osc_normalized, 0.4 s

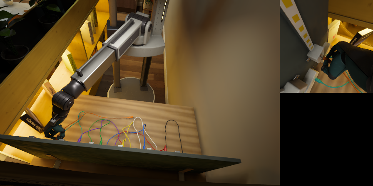R 754 -471 157, 53 21 -82, -9 -95 -31, 0, tips 18 38 103, 19 60 104, 7 32 69, -8 29 64, -17 31 56. Base. Camera 1011 -160 899, -57 15 -81, 12 99 9

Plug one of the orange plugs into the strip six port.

[0.008, -0.003, 0.000, 0.000, 0.000, 0.000, 1.00, 0.007, 0.044, -0.034, 0.014, -0.045, -0.037, 0.000, 0.000, 0.000, 0.000, 0.000, 0.000, 0.000, 0.000, 0.000, 0.000, 0.000, 0.000]
